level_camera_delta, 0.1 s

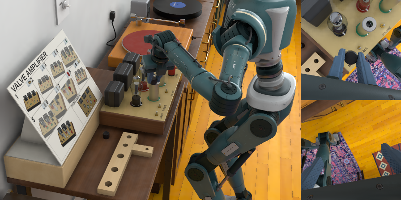R 412 776 2104, 0 100 0, 41 0 91, 110. L 49 873 1455, -12 92 36, 95 0 33, 23. Base. Camera 1848, 2 55 83, 100 -4 0

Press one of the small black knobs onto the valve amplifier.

R500500500 L513551482499503500477 B500500500
